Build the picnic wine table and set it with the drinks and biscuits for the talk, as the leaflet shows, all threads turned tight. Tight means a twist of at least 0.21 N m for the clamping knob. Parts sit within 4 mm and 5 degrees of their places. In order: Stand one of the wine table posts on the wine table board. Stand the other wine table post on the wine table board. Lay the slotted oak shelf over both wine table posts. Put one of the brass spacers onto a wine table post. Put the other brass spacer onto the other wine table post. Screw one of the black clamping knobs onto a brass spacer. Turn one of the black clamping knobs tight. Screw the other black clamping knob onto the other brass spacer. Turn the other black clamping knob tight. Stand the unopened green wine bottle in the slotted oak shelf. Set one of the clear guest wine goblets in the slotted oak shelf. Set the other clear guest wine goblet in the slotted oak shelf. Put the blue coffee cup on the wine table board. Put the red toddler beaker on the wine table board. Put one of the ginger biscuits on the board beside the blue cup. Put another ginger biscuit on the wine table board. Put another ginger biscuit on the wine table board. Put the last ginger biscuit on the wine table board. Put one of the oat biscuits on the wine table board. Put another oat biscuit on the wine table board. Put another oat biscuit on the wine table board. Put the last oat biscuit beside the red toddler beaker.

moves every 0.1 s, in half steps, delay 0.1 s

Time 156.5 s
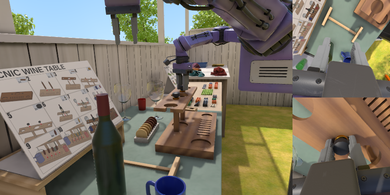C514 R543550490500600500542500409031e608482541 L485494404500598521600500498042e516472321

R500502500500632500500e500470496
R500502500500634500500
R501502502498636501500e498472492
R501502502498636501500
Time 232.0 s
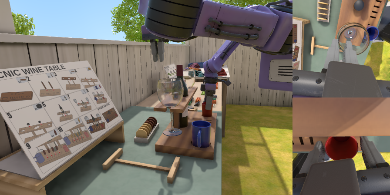C514 R578577501491600503519499598070e646467517 L510511439507598519595499469013e511482350

R531402529496488502500e584460512 L480516599483462498500
R543392538495484503500e608466515 L479520604481458499500
R551388545496480505500e619472511 L481522601481456499500
R558386549496478505500e625478505 L485526590483456498500
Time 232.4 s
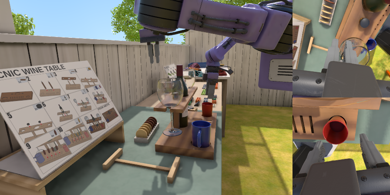C514 R582563505490599501514501599070e657462518 L507513452505599511599496487013e508477364

R562388548497476506500e627488500 L486528580483456498500
R569394549497478506500e629498495 L488530570484456500500
R577400550497480506500e628508488 L491532564484456500500
R584404550498482505500e624514481 L493536558484454500500
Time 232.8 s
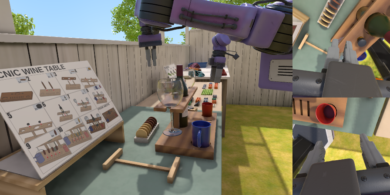C514 R594542514485599497500503600070e684460518 L504518468505600500599495516013e510473386

R588406550500484504500e617522478 L495540555486454499500
R590408549503484505500 L496546548487454498500
R589408548505486504500 L496554543487454498500
R589410548504488503500 L496562539489454497500
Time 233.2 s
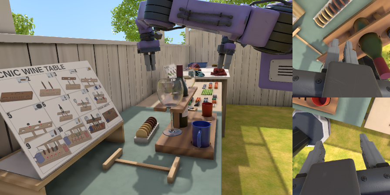C514 R608526523482598496490503599070e703464514 L504525477508599493591496541013e513474399

R584416543504490503500 L497570536491454496500e515530553
R573432538501490502500 L496580531494454497500e511536542
R554450528501492502500e535534488 L496588527495454498500e508542536
R529472516 L496596522496454500500e507544530
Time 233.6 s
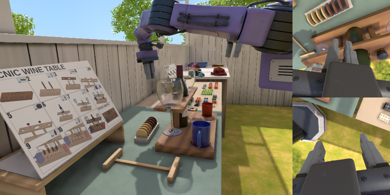C514 R622513529479598496484501599070e714471510 L503537483512599490577497564013e515479407

L495602521497454499500e506548528
L496608518498454501500e506550524
R500498500 L495612516498454501500
L497614515499454503500
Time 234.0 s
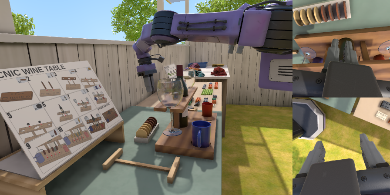C514 R624510531479598496483500598070e715472510 L502555486515598491557499582013e517487412

L496606514501456502500
L497590511501464502500
L495566507500474500500
R500500500 L497538504500484500500
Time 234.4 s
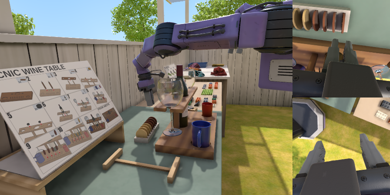C514 R624510531480598496483500598070e715472510 L502572488516598494535500594013e519495416

L499516503
hold
hold
hold
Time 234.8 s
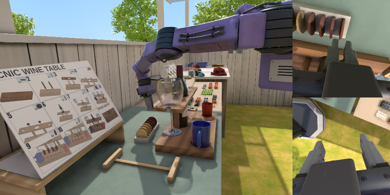C514 R624510531480598496483500598070e715472510 L502575489517598495531500595013e519496416

L502522499
L504544498e506530506
L505562497
L504560498
